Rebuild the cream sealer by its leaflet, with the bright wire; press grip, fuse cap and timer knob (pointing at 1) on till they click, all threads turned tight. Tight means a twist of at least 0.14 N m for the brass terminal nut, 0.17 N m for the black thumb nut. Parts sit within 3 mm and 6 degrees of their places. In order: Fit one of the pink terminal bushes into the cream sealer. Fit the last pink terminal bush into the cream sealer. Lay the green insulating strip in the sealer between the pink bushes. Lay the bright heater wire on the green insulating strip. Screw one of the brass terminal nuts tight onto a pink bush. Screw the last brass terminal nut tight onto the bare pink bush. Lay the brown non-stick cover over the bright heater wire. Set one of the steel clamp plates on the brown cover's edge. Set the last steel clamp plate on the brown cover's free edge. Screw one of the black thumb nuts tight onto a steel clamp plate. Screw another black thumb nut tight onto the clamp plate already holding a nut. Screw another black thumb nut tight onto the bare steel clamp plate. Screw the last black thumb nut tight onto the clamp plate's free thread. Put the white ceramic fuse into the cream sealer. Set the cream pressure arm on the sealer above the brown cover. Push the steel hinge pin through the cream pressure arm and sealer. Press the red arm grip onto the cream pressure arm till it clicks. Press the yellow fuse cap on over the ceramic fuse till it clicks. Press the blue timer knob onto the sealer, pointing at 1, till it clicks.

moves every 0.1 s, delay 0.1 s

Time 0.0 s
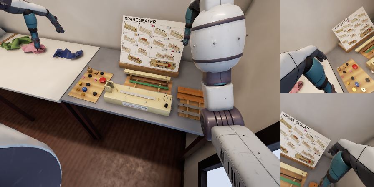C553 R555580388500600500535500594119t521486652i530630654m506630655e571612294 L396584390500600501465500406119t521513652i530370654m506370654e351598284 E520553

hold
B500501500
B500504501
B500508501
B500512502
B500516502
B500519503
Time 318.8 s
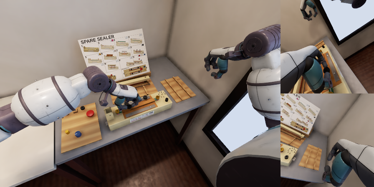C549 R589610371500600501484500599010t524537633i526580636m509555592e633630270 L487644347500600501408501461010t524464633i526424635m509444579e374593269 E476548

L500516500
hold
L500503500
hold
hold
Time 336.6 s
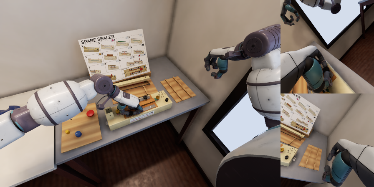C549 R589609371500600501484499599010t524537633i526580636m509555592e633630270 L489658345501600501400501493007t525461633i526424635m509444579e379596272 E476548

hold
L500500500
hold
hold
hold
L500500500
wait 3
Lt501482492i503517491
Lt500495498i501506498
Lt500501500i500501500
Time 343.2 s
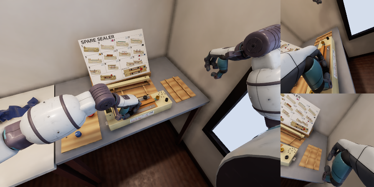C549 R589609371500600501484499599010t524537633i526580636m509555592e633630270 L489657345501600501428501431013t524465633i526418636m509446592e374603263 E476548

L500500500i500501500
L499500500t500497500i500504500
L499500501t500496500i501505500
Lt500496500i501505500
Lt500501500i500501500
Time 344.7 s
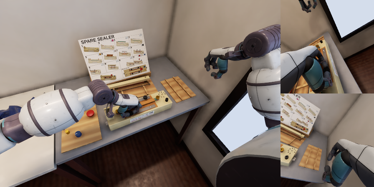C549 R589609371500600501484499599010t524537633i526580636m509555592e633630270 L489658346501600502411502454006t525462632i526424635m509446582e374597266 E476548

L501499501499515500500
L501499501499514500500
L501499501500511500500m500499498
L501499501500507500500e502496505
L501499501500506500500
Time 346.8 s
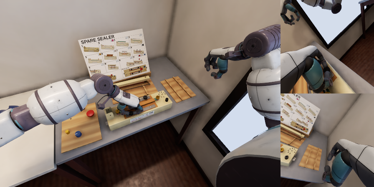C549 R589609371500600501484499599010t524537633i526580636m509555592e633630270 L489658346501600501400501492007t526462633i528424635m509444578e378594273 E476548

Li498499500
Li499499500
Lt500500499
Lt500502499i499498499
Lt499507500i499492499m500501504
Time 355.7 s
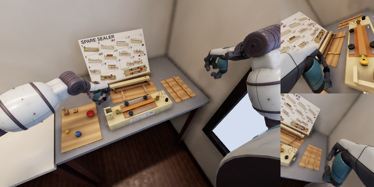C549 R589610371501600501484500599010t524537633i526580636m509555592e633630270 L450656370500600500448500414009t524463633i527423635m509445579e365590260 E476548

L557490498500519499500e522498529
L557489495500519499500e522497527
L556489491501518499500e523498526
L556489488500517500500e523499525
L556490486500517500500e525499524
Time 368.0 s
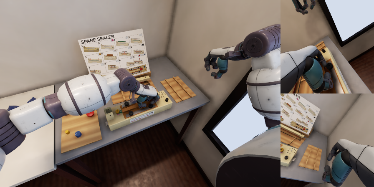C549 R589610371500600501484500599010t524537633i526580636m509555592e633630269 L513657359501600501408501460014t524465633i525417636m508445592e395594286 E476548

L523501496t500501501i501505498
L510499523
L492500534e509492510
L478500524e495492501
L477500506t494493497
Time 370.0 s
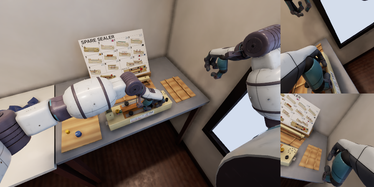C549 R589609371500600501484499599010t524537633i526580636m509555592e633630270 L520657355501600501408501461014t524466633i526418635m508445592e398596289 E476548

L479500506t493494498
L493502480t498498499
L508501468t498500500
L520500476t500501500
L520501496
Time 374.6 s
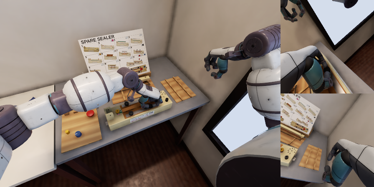C549 R589610371500600501484499599010t524537633i526580636m509555592e633630270 L517658358501600501401501484008t526462633i527424635m508444579e400593290 E476548

L501499499500505500500e503497503
L501500499500505500500e503497503
L501500500500504500500
hold
L501499499
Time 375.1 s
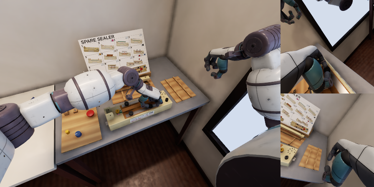C549 R589610371500600501484499599010t524537633i526580636m509555592e633630270 L517658358501600501400501492008t526462633i527425635m508444579e401593291 E476548

hold
hold
L500500500500500500500
hold
hold
hold
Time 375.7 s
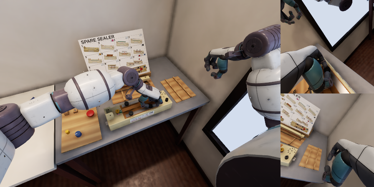C549 R589610371500600501484499599010t524537633i526580636m509555592e633630270 L517658358501600500400501492008t526462633i527425635m508444579e401593291 E476548

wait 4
Lt500482492i504518491
Lt500495498i501506498
Lt500501500i499500500
hold
Li499500499
Lt500501499i500500499
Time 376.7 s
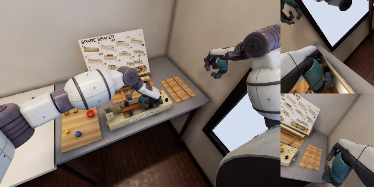C549 R589610371500600501484499599010t524537633i526580636m509555592e633630270 L517657358501600501400501492010t526464633i527423636m508444579e401593291 E476548

Lt500503500i500498499
Lt500504500i500497499
Lt500504500i499497500
Lt499501500i499497500m500501503
L500500500500499500500t499499500m500501506
L500500499500496500500t499498500
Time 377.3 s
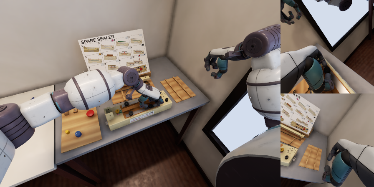C549 R589610371500600501484499599010t524537633i526580636m509555592e633630270 L517658358501600501400501492017t526469633i526418635m508445581e401593291 E476548

L500500498500493501500
L500499498500491501500m500500503
L500499499500491500500t499499500m500500505
L500500499500490500500m500500506
L500501499500490500500m500500505
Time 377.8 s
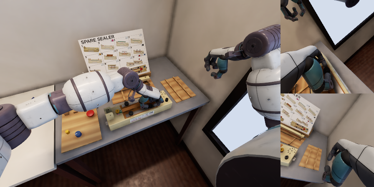C549 R589610371500600501484499599010t524537633i526580636m509555592e633630270 L517657357500600500402501481015t525467633i526418635m508446587e399592290 E476548

L500500500500490500500
L500500500500490500500
L500500500500490500500m500500501e495498498
L500500499500491500500
L499500500500491500500
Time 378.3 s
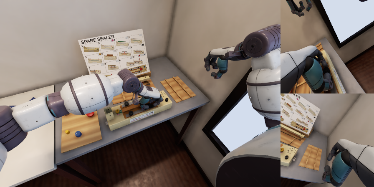C549 R589610371500600501484499599010t524537633i526580636m509555592e633630270 L517657357500600500407501462014t524466633i526418635m508446592e397592289 E476548

L500500500500490500500
L500500500500490500500
L499500500500490500500
L499500500500491500500
L500500500501490500500
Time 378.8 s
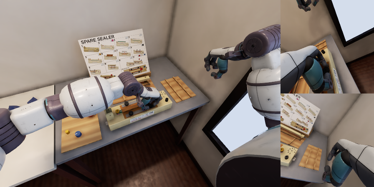C549 R589610371500600501484499599010t524537633i526580636m509555592e633630270 L516657357501600500415500447014t524466633i526418635m508446593e395594287 E476548

L500501500501490500500
L500501499500490500500
L499500499500491501500e500503498
L500500500500491501500
hold
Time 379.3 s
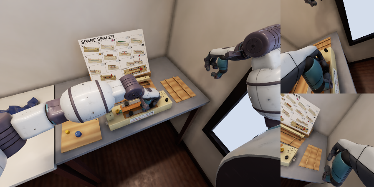C549 R589610371500600501484499599010t524537633i526580636m509555592e633630270 L516657357500600500425500434014t524466633i526418635m508446593e395597286 E476548

hold
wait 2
L499500500
L499500501t500496500i501503500
L498500502t500495500i501505500
hold
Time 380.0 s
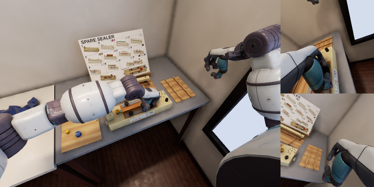C549 R589610371500600501484499599010t524537633i526580636m509555592e633630270 L516658357500600500427500431012t525465633i526419635m508446593e396597285 E476548

Lt499502500i500505500
Lt500498498i500504498
Lt501487494i502513493m500500497
L500500500500505500500t502477489i504520488m500501496
L500499500500511499500t503475488i505522487
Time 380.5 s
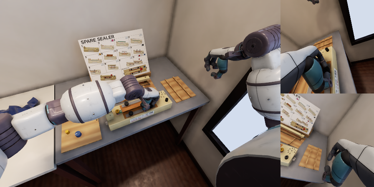C549 R589610371500600501484499599010t524537633i526580636m509555592e632630270 L516658357500600500427500431008t525463632i526424634m508446592e395597285 E476548

L501498501500514499500t503475488i505523487m500500496
L501498501500514500500m500500496
L501498500500514500500m500500496e501487507
L501499500500514500500m500500496
L501499500500511499500
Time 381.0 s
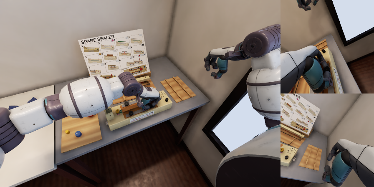C549 R589610371500600501484499599010t524537633i526580636m509555592e633630270 L516658358500600501413501450006t526461632i526424634m508446585e395593287 E476548

L501499500499507499500m500500496
L501499500499505500500
L501499500500505500500m500499497
L501499500500506500500
L501499500500506500500
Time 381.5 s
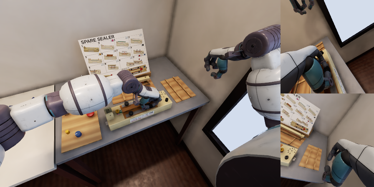C549 R589610371500600501484499599010t524537633i526580636m509555592e632630270 L516658358501600501408501460006t527461632i526424635m508446580e396591289 E476548

L501499500500505500500
L501499500500505500500
L501499499499505500500
L501499499499505500500
L501499500500505500500
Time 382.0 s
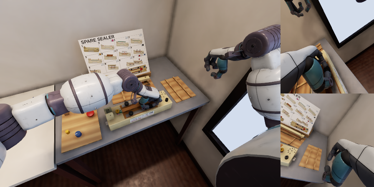C549 R589610371500600501484499599010t524537633i526580636m509555592e633630270 L516658358501600500405501468007t527461632i526424635m508445579e397591290 E476548

L501499500500506500500e502496504
L501499499500506500500
L501499500500506500500
L501499499500505500500
L501499499500505500500
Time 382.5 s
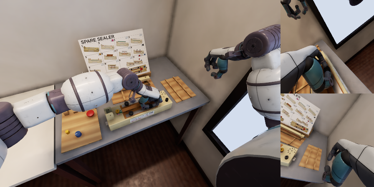C549 R589610371500600501484499599010t524537633i526580636m509555592e633630270 L516658358501600500403501475007t527462632i526424635m508445579e398590290 E476548

L501499499500505500500
L500500500500499500500t499476488i505524486m500499499
hold
hold
hold
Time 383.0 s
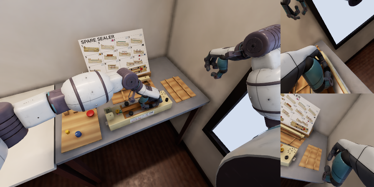C549 R589609371500600501484499599010t524537633i526580636m509555592e633630270 L516658358501600500403501477007t527462632i526424635m508444578e398590291 E476548

hold
Lt499486494i503514493
Lt500499500i500502500
Lt500501500i499500500
Li500500499
Lt499500499i500500499
Lt499501499i500500499
Lt500504501i500496500
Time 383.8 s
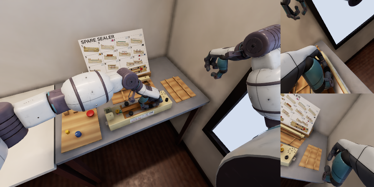C549 R589610371500600501484499599010t524537633i526580636m509555592e633630270 L516658358501600500403501477011t527464633i526422635m508444578e398590291 E476548

Lt498506501i499493500m500501506
Li499493500m500502509
Lt498501500i500497500m500501510
Lm500500507
Lt499498500i500501500m500500505
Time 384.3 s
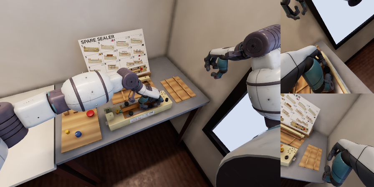C549 R589610371500600501484499599010t524537633i526580636m509555592e633630270 L516658358501600500403501477019t525469633i526415635m508446588e398590291 E476548

Lm500500504
L500499500
hold
hold
L500497500
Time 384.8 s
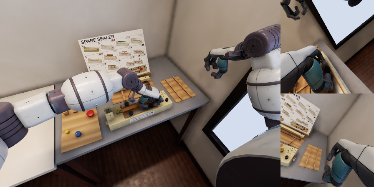C549 R589610371500600501484499599010t524537633i526580636m509555592e633630270 L516657358501600500403501477017t524468633i525415635m508446593e398590291 E476548

L499491500
L495485501500499500500
L485482503500498500500
L473484505501495501500
L460489508502491501500e471488485
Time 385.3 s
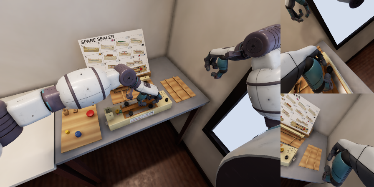C549 R589610371500600501484499599010t524537633i526580636m509555592e632630270 L514652358501600501403501476017t524468633i525415635m508446593e395588290 E476548

L451495509503488501500e466490479
L445499510503485501500e465493475
L445502510503483501500e466496472
L445503511504481502500e469497472
L447503510504481502500e472498472
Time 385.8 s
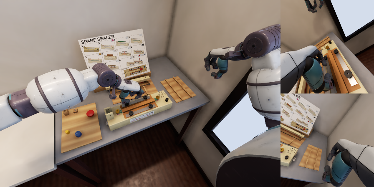C549 R589609371500600501484499599010t524537633i526580636m509555592e633630270 L487650364498600506412501453017t524468633i525415635m508446593e380583280 E476548

L448503508504481502500
L449502507504481502500
L450503505505480502500
L451502503505480502500
L451504499504481503500
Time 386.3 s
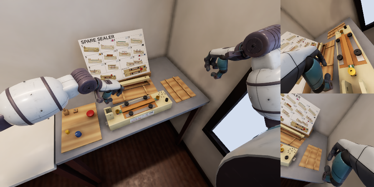C549 R589610371500600501484499599010t524537633i526580636m509555592e633630270 L461651368493599511433504426017t524468633i525415635m508446593e367584266 E476548

L450502498504481503500e483505471
L450503495505481503500e483506469
L449503493505480502500e484507468
L447504491504481502500e485507467
L445503490504481502500e486505467
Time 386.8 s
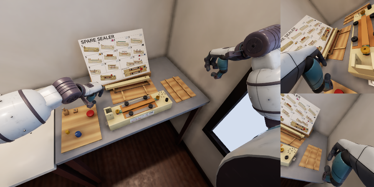C549 R589609371500600501484499599010t524537633i526580636m509555592e633630270 L435652366485598515461508408017t524468633i525415635m508446593e358588250 E476548

L445503490504482502500e488504468
L448504490504484502500e489503471
L452503491503486502500
L458504492502489502500
L465505494501493502500
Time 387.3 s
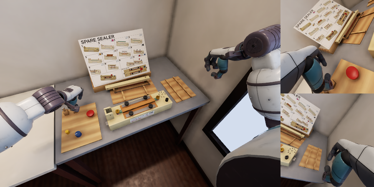C549 R589609371500600501484499599010t524537633i526580636m509555592e633630270 L411653362479597516486513402017t524468633i525415635m508446593e351589235 E476548

L474506496501496501500
L483508497
L491508498
hold
hold
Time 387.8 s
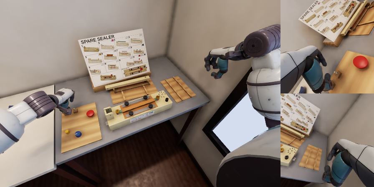C549 R589609371500600501484499599010t524537633i526580636m509555592e633630270 L399656360477596516493514401017t524468633i525415635m508446593e349590228 E476548

hold
L500500500
Li500501500
L501502500t500496500i501504500
L502503500i501505500
L503504500t500496500
L503504500i500504501
L504504500t500498500
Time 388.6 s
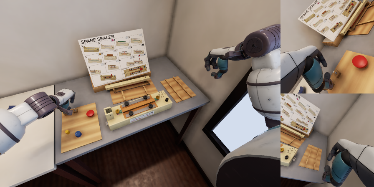C549 R589609371500600501484499599010t524537633i526580636m509555592e633630270 L399658360477596516493514401011t524464633i526420635m508446593e350590228 E476548

L504504500500500501500i500502500
L503509500t499501499i500502499e502501503
L503515500t500496498i501506497m500500498
L502516500t500499500i500499500m500499500
L501515500t500498499i500502499m500500499
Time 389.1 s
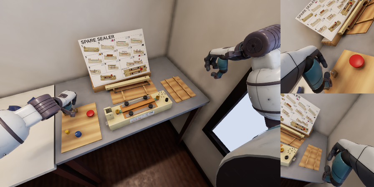C549 R589609371500600501484499599010t524537633i526580636m509555592e633630270 L401662360476596516493514401007t524462633i527424635m508446593e351592229 E476548

L499511500t500500501i500497501m500500501
L499508500
L500504500i500498501
hold
hold
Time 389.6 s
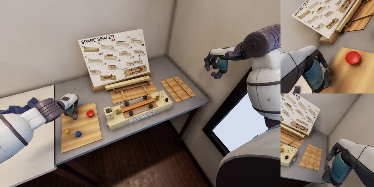C549 R589610371500600501484499599010t524537633i526580636m509555592e633630270 L401667360476596516493514401006t524461633i527423635m508446593e352595229 E476548

hold
hold
hold
L500500499
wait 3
Lt500496500i500503500
Lt500495500i500505500
Lt500495500
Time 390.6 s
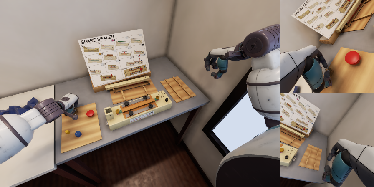C549 R589610371500600501484499599010t524537633i526580636m509555592e633630270 L401667360476596516493514401005t524460633i527423635m508446593e352595229 E476548

Lt500497500i501505500
Lt500497500i501505500
Lt500497500i501505500
Lt500497500i500505500
Lt500500499i500501499m500500499
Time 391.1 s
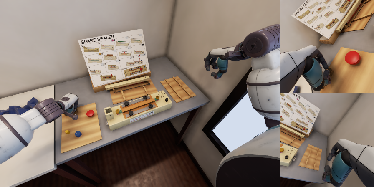C549 R589610371500600501484499599010t524537633i526580636m509555592e633630270 L401667360476596516493514401000t524455633i528430636m508446593e352595229 E476548

L500499500t500499498m500500497
L500498500m500501496
L500496500t500497499i500503499m500500496
L500494500m500500496
L500493500
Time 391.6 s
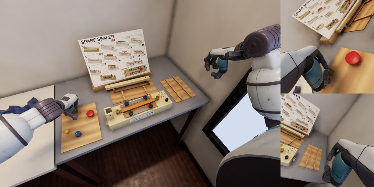C549 R589610371500600501484499599010t524537633i526580636m509555592e633630270 L401666360476596516493514401000t524454633i527431635m509446589e352594229 E476548

L500492500
L500493500
hold
hold
hold
